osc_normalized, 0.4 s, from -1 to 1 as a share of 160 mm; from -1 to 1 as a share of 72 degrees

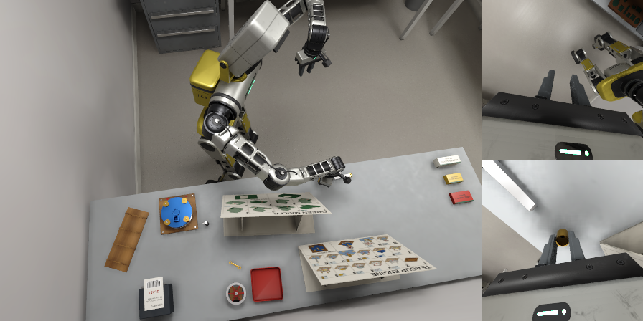R 543 -129 26, -1 0 -100, 7 -100 0, 23. L 290 201 328, 0 0 -100, -71 -70 0, 31. Base. Camera 311 -659 1329, -12 34 -93, 93 36 2

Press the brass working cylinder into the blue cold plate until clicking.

[-0.168, -0.030, 0.307, 0.000, 0.000, -0.007, 1.00, 0.000, 0.000, 0.000, 0.000, 0.000, 0.000, 0.44, 0.000, 0.000, 0.000]
